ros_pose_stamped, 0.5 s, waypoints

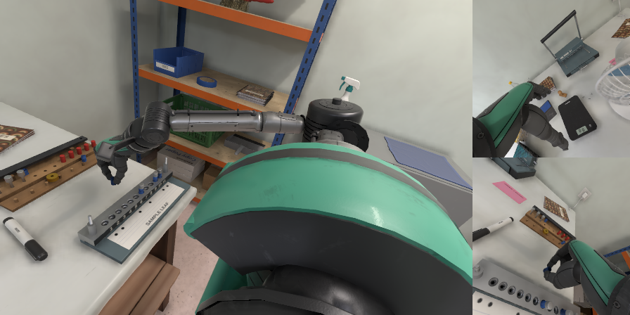R 468 -411 829, 5 -1 -100, 100 -8 5, 0, tips 15 37 124, 16 59 125, 7 45 63, -10 43 56, -22 42 51. L 516 242 1132, 0 0 -100, -100 0 0, 96, tips 15 12 123, 21 -106 124, 4 -106 125, -13 -107 122, -28 -104 102. Base. Head -72 30. Camera 128 -86 1227, 15 -82 -55, -93 -31 21
right_pose: {position: {x: 0.4681, y: -0.4108, z: 0.8292}, orientation: {x: 0.733, y: 0.680, z: 0.016, w: 0.020}}
right_gripper: {position: 0.0000}
right_thumb: {thumb_x: 0.0150, thumb_y: 0.0368, thumb_z: 0.1244}
right_index: {index_x: 0.0157, index_y: 0.0586, index_z: 0.1254}
right_middle: {middle_x: 0.0069, middle_y: 0.0449, middle_z: 0.0628}
right_ring: {ring_x: -0.0104, ring_y: 0.0429, ring_z: 0.0559}
right_little: {little_x: -0.0220, little_y: 0.0417, little_z: 0.0510}
left_pose: {position: {x: 0.5157, y: 0.2418, z: 1.1320}, orientation: {x: -0.707, y: 0.707, z: -0.001, w: 0.001}}
left_gripper: {position: 0.0960}
left_thumb: {thumb_x: 0.0151, thumb_y: 0.0120, thumb_z: 0.1231}
left_index: {index_x: 0.0211, index_y: -0.1057, index_z: 0.1242}
left_middle: {middle_x: 0.0040, middle_y: -0.1062, middle_z: 0.1253}
left_ring: {ring_x: -0.0125, ring_y: -0.1069, ring_z: 0.1215}
left_little: {little_x: -0.0281, little_y: -0.1044, little_z: 0.1022}
base: {forward: 0.0000, left: 0.0000, turn_left: 0.000}
head: {pan: -1.255, tilt: 0.524}

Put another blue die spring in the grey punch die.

right_pose: {position: {x: 0.4193, y: -0.4020, z: 0.8244}, orientation: {x: 0.595, y: 0.803, z: 0.023, w: 0.013}}
right_thumb: {thumb_x: 0.0158, thumb_y: 0.0459, thumb_z: 0.1215}
right_index: {index_x: 0.0169, index_y: 0.0496, index_z: 0.1225}
right_middle: {middle_x: 0.0069, middle_y: 0.0449, middle_z: 0.0627}
right_ring: {ring_x: -0.0102, ring_y: 0.0424, ring_z: 0.0560}
right_little: {little_x: -0.0216, little_y: 0.0417, little_z: 0.0511}
left_pose: {position: {x: 0.5157, y: 0.2418, z: 1.1321}, orientation: {x: -0.707, y: 0.707, z: -0.001, w: 0.001}}
head: {pan: -1.254, tilt: 0.524}
